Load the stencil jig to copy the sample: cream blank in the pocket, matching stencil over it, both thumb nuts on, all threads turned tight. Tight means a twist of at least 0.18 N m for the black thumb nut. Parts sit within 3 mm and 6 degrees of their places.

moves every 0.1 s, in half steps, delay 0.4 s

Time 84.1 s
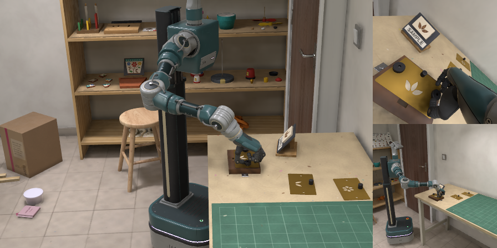C523 R550730693500600500600500505018t517523607i517569607m507543574r490540566l478539559e460674736

R543500502i500494499
R549498551i500498500
R526496570t499500500e477488503
R486498549t502503499i500501500
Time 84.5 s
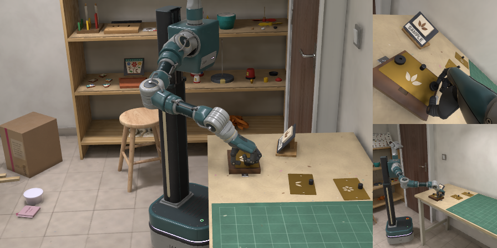C523 R546730683500600500600500505018t517524607i517571608m507543574r490540566l478539559e463675736

R458498509t503504498
R452498454t501501499
R469500434
R485500445
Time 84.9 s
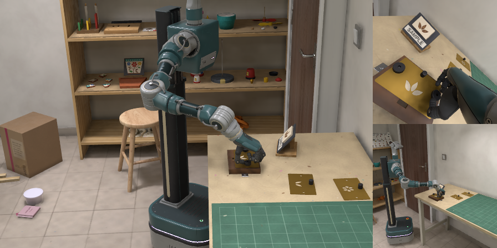C523 R550730693500600500600500505018t516523607i517569608m507543574r490540566l478539559e460674736

R489500475i500494499
Ri500498500
hold
hold
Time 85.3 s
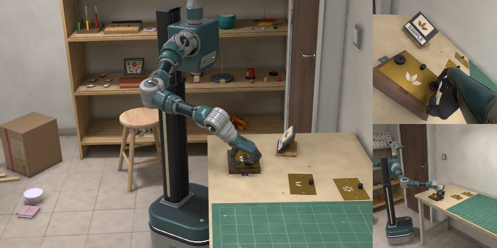C523 R545730683500600500600500505018t517524606i517571608m507543574r490540566l478539559e462675736

hold
hold
R502498504
hold
